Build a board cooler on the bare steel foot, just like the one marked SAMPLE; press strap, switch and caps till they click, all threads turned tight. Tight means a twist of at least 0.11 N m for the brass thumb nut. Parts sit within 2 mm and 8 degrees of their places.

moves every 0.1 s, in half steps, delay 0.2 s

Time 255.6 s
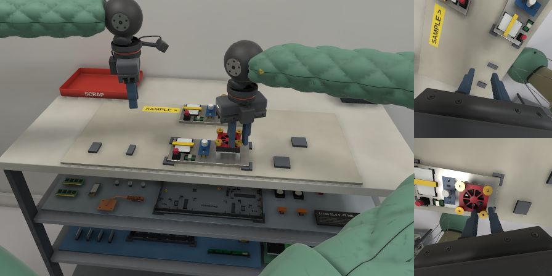C535 R520626423500600500596500527024e610552336 L453609446500600500512500401038e328553426

hold
R498496496500508500500
R498496496500548500500e492492509
R497496498500588500500
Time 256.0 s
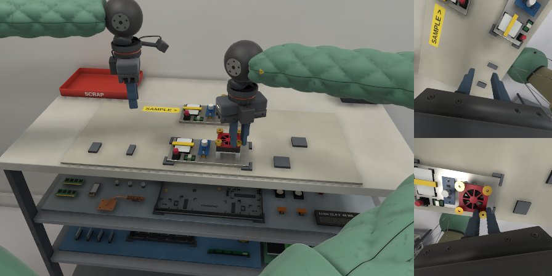C535 R520626423500600500596500527016e610552336 L453609446500600500512500401038e328553426

R497496498500610500500e492490509
R497496498500614500500e489484510
R497496498500614500500
R497496498500614500500e492488509
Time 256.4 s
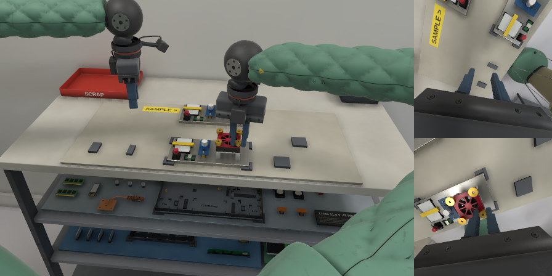C535 R520626423500600500593500464016e609549336 L453609446500600500512500401038e328553426

R497496498500614500500
R497496498500614500500e489484510
R497496498502614501500
R497496498500616500500e487482511
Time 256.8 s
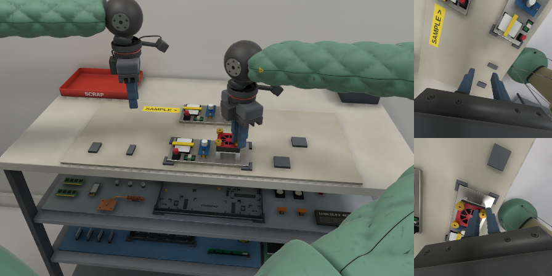C535 R520626423500600500537500407016e608546336 L453609446500600500512500401038e328553426

R497496498500614500500
R496496500500614500500e488486512
R496496500500612500500e487480511
R496496500500614500500
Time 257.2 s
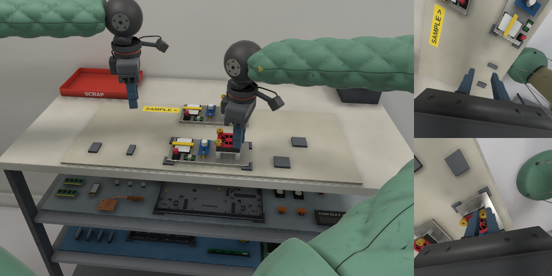C535 R520626423500600500456500410016e607541336 L453609446500600500512500401038e328553426

R496496500500616500500
R497496501501616498500e486480512
R497496501501614498500
R497496501501616498500e481474512
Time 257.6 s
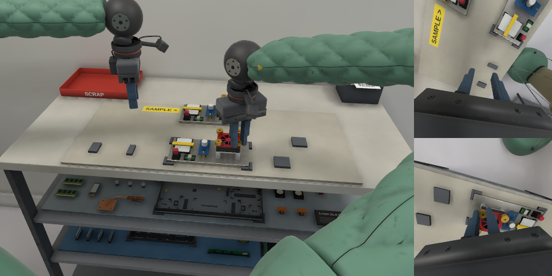C535 R520626423500600499404500473016e605537336 L453609446500600500512500401038e329553426

R497496501501614498500
R497496501501614498500e482476510
R498496499500612500500e479474511
R498496499500612500500
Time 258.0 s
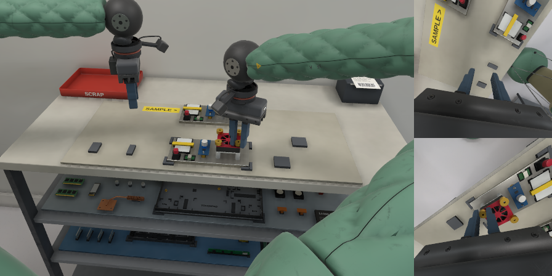C535 R520626423500600499416501554016e602531336 L453609446500600500512500401038e329553426

R498496499501614498500
R498496499501612498500e476472513
R498496499500616500500
R498496499500606500500e474470512
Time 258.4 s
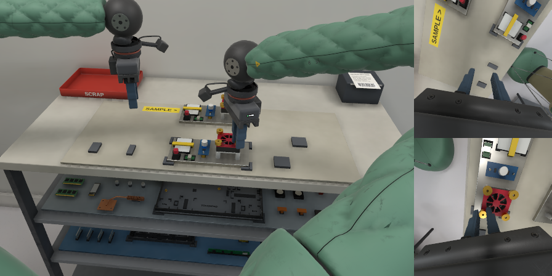C535 R520626423500600500483500599016e599525336 L453609446500600500512500401038e328553426

R498496499500568500500
R498496499500526500500
hold
hold
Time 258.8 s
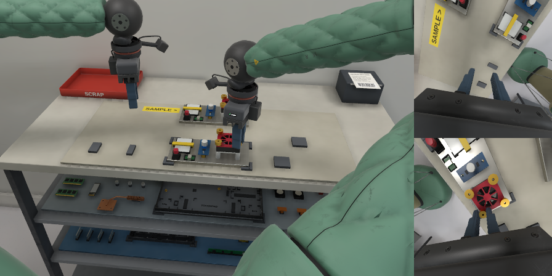C535 R520626423500600500542500591016e595518336 L453609446500600500512500401038e329553426

R498496499500500500510
R498496499500500500508
hold
hold
R499496497500492500500
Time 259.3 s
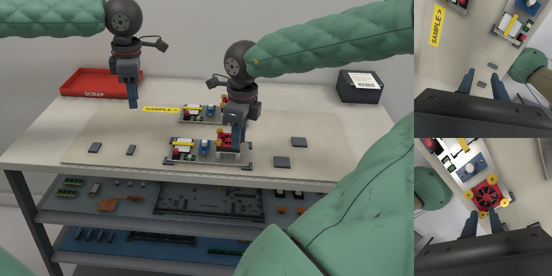C535 R520626423500600500543501590026e595518336 L453609446500600500512500401038e328553426

R499496497500454500500
R499498497500412500500
R499500497500392500500e515540514
R499498497500388500500
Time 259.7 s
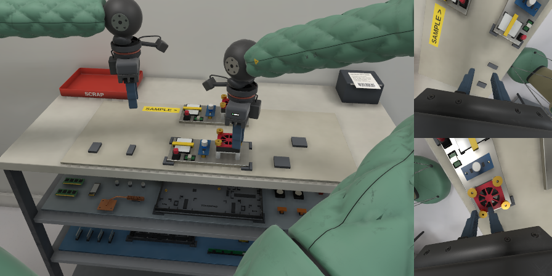C535 R520626423500600499521501598024e596520335 L453609446500600500512500401038e328553426

R498496499500384500500e513536513
R499498497500388500500
R498498499503388499500e509532512
R498498499502388501500
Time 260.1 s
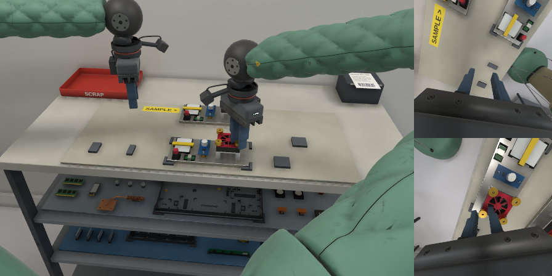C535 R520626423500600499442501581024e600527336 L453609446500600500512500401038e328553426

R498496499500386500500
R499498497500386500500e507532511
R499498497500384500500
R498498499500386500500e505526512
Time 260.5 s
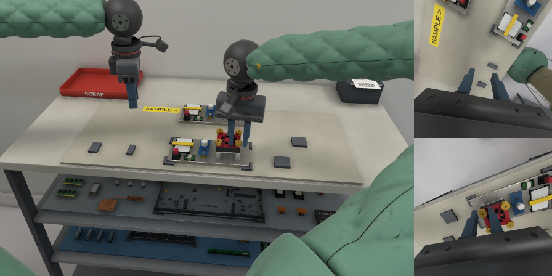C535 R520626423500600500401500513024e603533336 L453609446500600500512500401038e328553426

R498496499500388500500
R498496499500386500500e505526512
R498498499502386501500
R498498499500386500500e507526509
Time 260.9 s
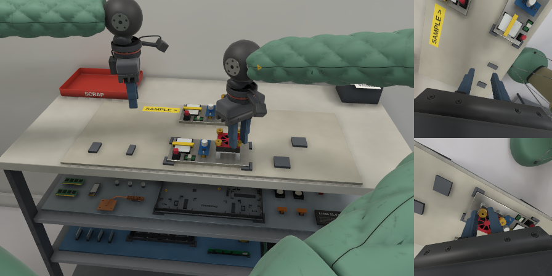C535 R520626423500600500424500435024e605538336 L453609446500600500512500401038e328553426

R499498497500384500500
R498496499500386500500e503524511
R497498498500386500500
R498496499500386500500e500520512
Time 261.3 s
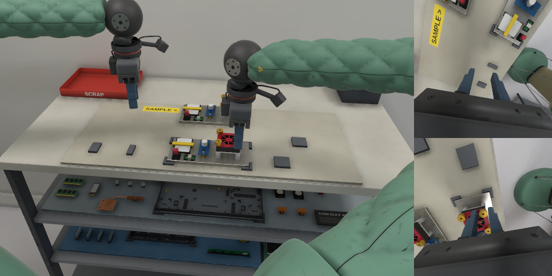C535 R520626423500600500497500400024e607543336 L453609446500600500512500401038e328553426

R498498499500386500500
R498498499500388500500e501520510
R498498496500386500500
R498496499500386500500e501520510
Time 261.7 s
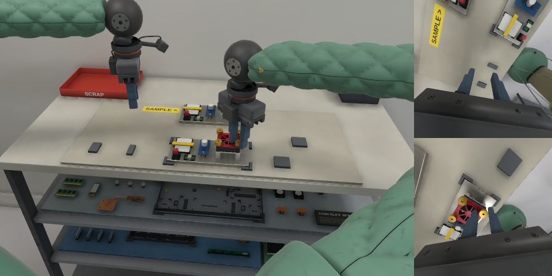C535 R520626423500600500573500431024e608547336 L453609446500600500512500401038e328553426

R498498499500388500500
R498496499500396500500e497514512
R498496496500434500500
R497496498500474500500
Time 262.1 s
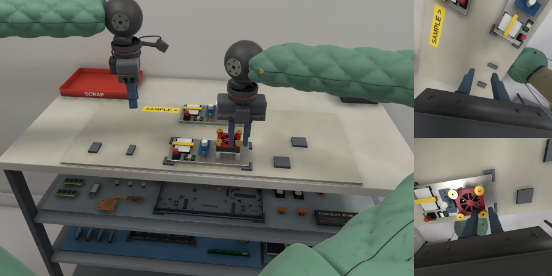C535 R520626423499600500600501507024e609551336 L453609446500600500512500401038e328553426

R498498499
hold
R499498497501502498483
hold
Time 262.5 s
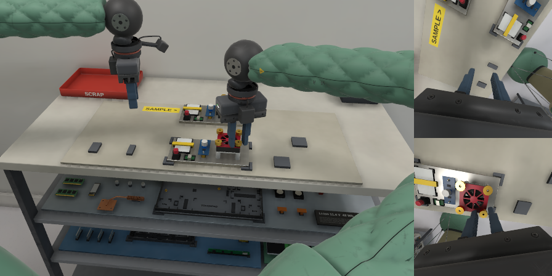C535 R520626423499600500596501527024e609551336 L453609446500600500512500401038e328553426

R497496498500500500500
hold
R498496499500508500500
R498496499500546500500
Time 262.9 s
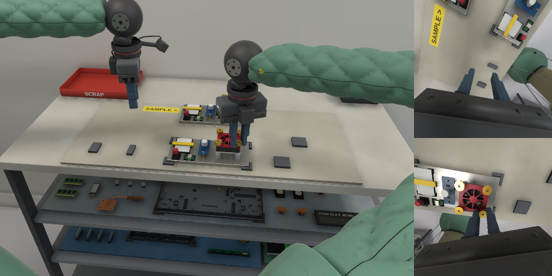C535 R520626423500600500596500527016e610551336 L453609446500600500512500401038e328553426

R498496499500588500500e492492509
R498496499500610500500
R498496499500612500500e492490509
R498496499500612500500
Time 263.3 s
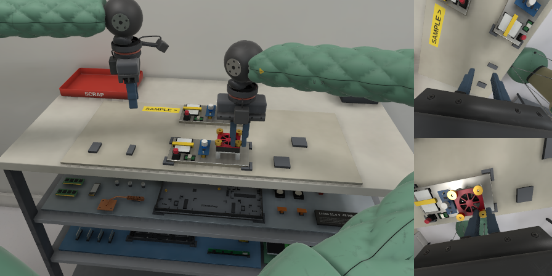C535 R520626423500600500599500484016e609550336 L453609446500600500512500401038e328553426

R498496499500614500500e489486510
R498496499500614500500
R498496499500614500500e489486510
R498496499500612500500
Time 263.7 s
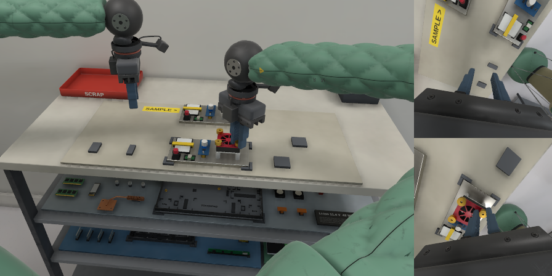C535 R520626423500600500554500416016e608547336 L453609446500600500512500401038e328553426

R498496499500614500500e487482511
R498496499500612500500
R498496499500614500500e486482512
R498496499500614500500
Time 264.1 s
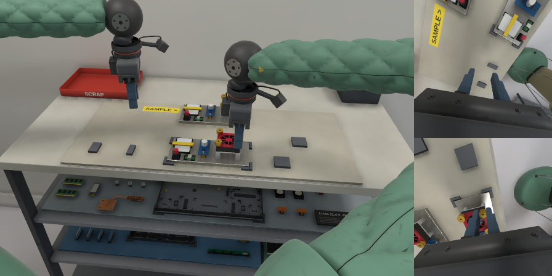C535 R520626423500600500475500403016e607543336 L453609446500600500512500401038e329553426

R498496499500614500500e486482512
R498496499498614499500
R498496499498612499500e483478513
R498496499500614500500
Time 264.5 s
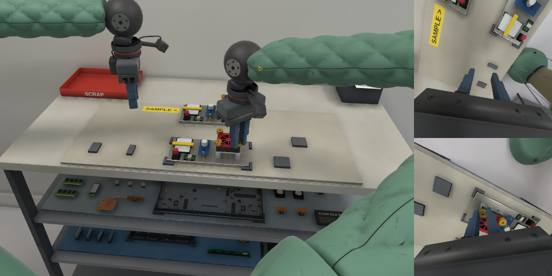C535 R520626423500600500411500454016e605538336 L453609446500600500512500401038e329553426

R498496499501614498500
R498496499501614498500e483478513
R498496499500616500500
R498496499500612500500e479472511
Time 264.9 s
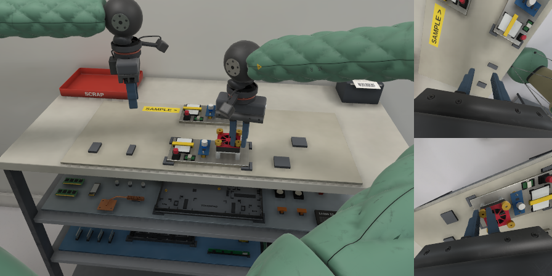C535 R520626423500600500406500535016e603534336 L453609446500600500512500401038e329553426

R498496499500614500500
R498496499500614500500
R498496499500612500500e476472513
R498496499498612499500
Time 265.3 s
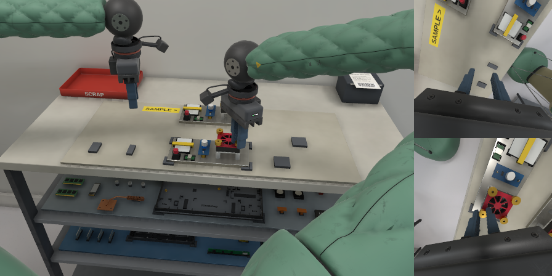C535 R520626423500600500463500593016e600527336 L453609446500600500512500401038e329553426

R498496499498604499500
R498496499500568500500
hold
R498496499500504500500
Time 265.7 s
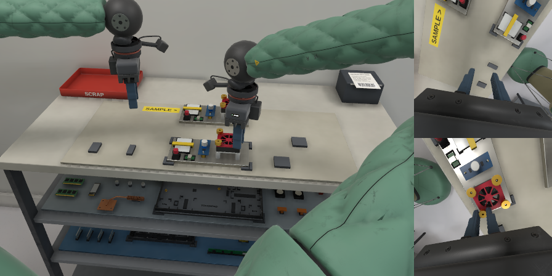C535 R520626423500600500538501592016e596520336 L453609446500600500512500401038e329553426

hold
R498496499500500500510
R498496499500500500508
hold
hold
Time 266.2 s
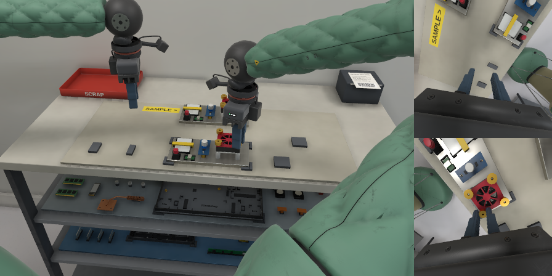C535 R520626423500600500544501590016e596519336 L453609446500600500512500401038e329553426

R498496496500490500500
R498496496500452500500e502518513
R499498497500412500500
R500498500500390500500
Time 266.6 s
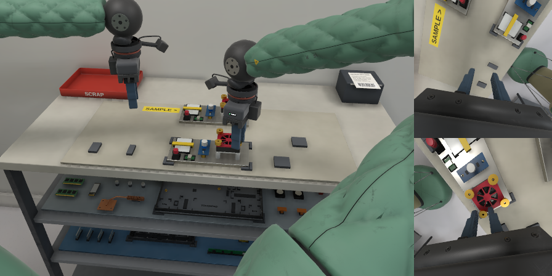C535 R520626423499600500538501593024e596519336 L453609446500600500512500401038e328553426

R500498500500388500500e516538512
R498498499500386500500
R498496496501386498500e512534512
R498498496502386501500
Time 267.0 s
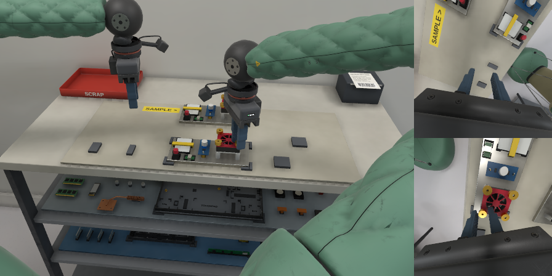C535 R520626423500600499461501592024e599526336 L453609446500600500512500401038e328553426

R498496499502386501500e510534511
R500498500500388500500
R498496499500386500500e505526512
R498498499500388500500
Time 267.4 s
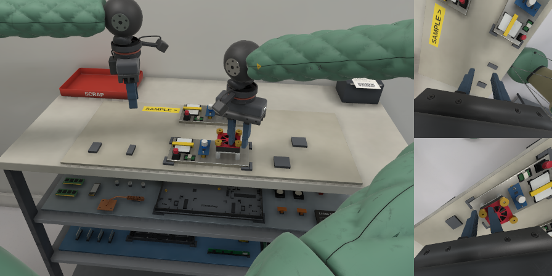C535 R520626423500600500405500532024e603532336 L453609446500600500512500401038e328553426

R498496499500384500500e506526510
R499496497500388500500
R499498497500386500500e506528510
R498498499502386501500
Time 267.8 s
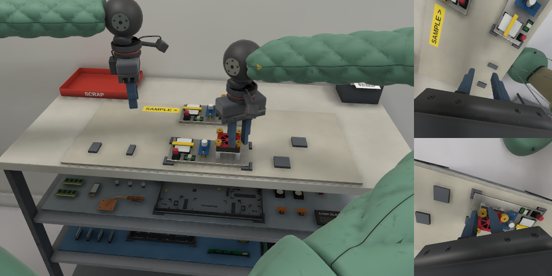C535 R520626423500600500412500452024e605537336 L453609446500600500512500401038e328553426

R498498499500386500500e502524513
R498498499500384500500
R497496498500388500500e503524511
R498498496500388500500
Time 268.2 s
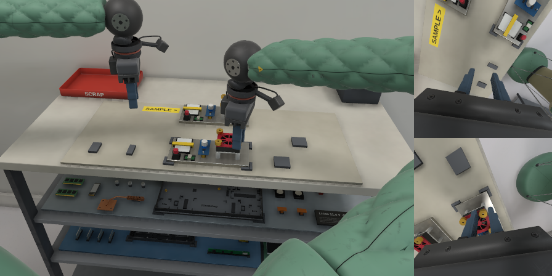C535 R520626423500600500477500403024e607542336 L453609446500600500512500401038e328553426

R498496499500384500500e500520512
R498498499500386500500
R498496499500386500500e501520510
R499498497500388500500
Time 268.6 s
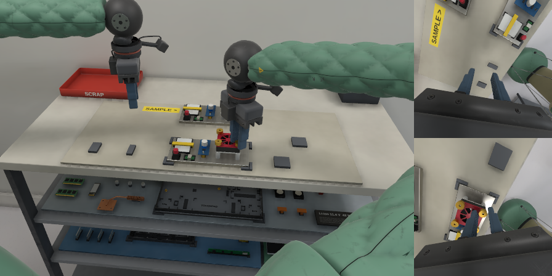C535 R520626423500600500557500418024e608546336 L453609446500600500512500401038e328553426

R498496499500386500500e500520512
R498498499500384500500
R498496499500394500500e497516512
R498498496500434500500
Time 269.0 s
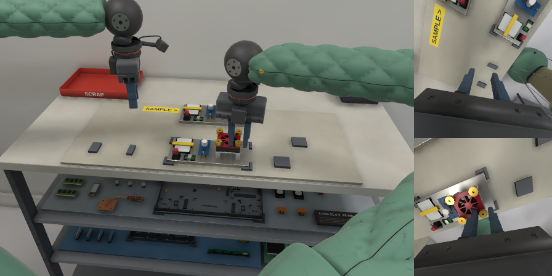C535 R520626423499600500599500487024e609550336 L453609446500600500512500401038e328553426

hold
hold
R498498499
R498498499500500500483
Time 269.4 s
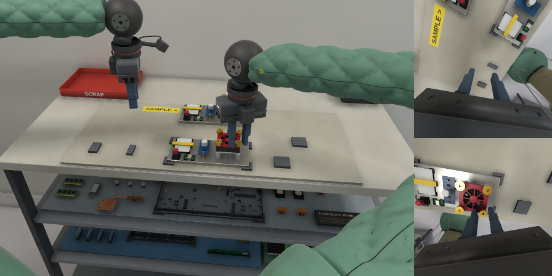C535 R520626423499600500596501527024e610552336 L453609446500600500512500401038e328553426

hold
hold
hold
R498496499500508500500
R498496499500546500500
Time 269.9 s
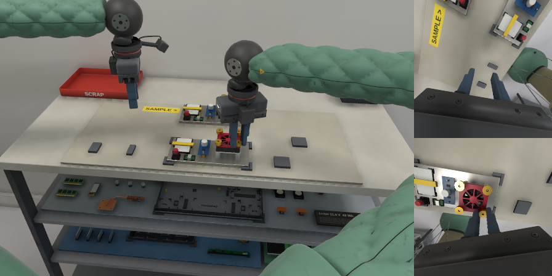C535 R520626423499600500596501527016e610552336 L453609446500600500512500401038e328553426

R498496499500588500500e492492509
R498496499500610500500
R498496499500612500500e489486510
R498496499500614500500
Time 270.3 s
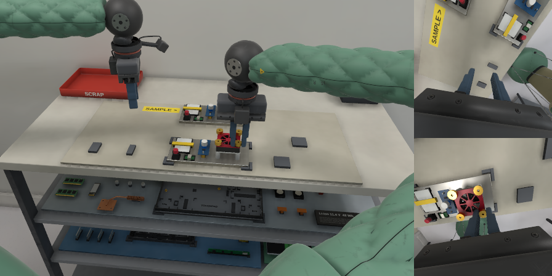C535 R520626423499600500599501484016e609551336 L453609446500600500512500401038e328553426

R498496499500614500500e489484510
R498496499500616500500
R498496499500614500500e488486512
R498496499500612500500
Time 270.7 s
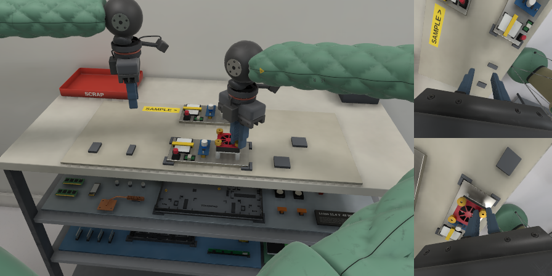C535 R520626423499600500554501416016e609547336 L453609446500600500512500401038e329553426

R498496499500614500500e488486512
R498496499500614500500
R498496499500612500500e486482512
R498496499500614500500
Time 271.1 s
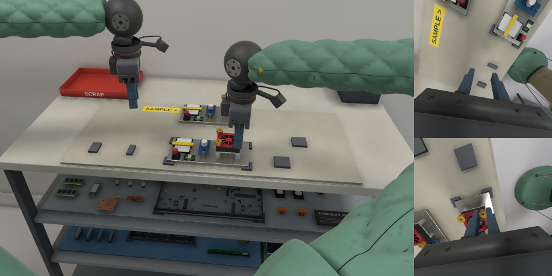C535 R520626423500600501475501403016e607543336 L453609446500600500512500401038e329553426

R498496499500612500500e486482512
R498496499500614500500
R498496499500614500500e484480511
R498496499500614500500
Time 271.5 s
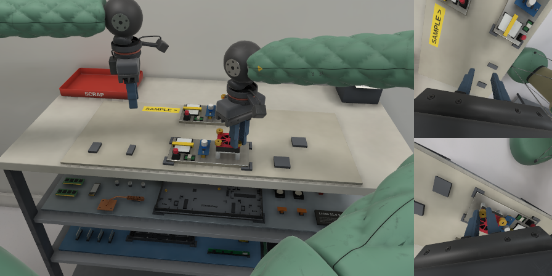C535 R520626423500600500411500454016e606539336 L453609446500600500512500401038e329553426

R498496499500614500500e484478511
R498496499500616500500
R498496499500616500500e481476512
R498496499500612500500
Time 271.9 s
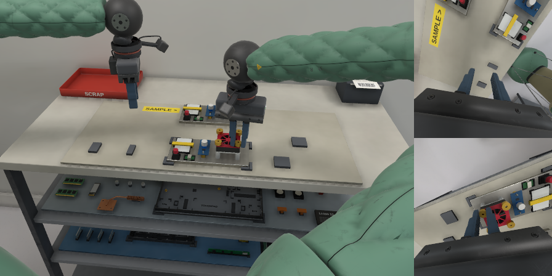C535 R520626423500600500406500535016e603534336 L453609446500600500512500401038e329553426

R498496499500612500500e478476513
R498496499500612500500
R498496499500614500500e475472515
R498496499500616500500
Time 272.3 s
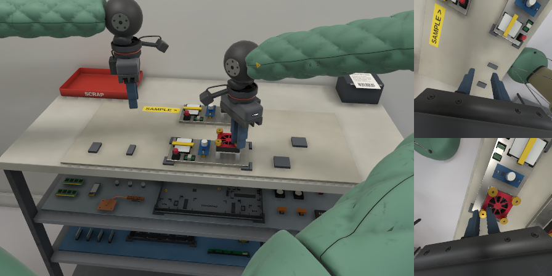C535 R520626423500600500462500593016e600527336 L453609446500600500512500401038e329553426

R498496499500606500500
R498496499498570499500
hold
R498496499500504500500
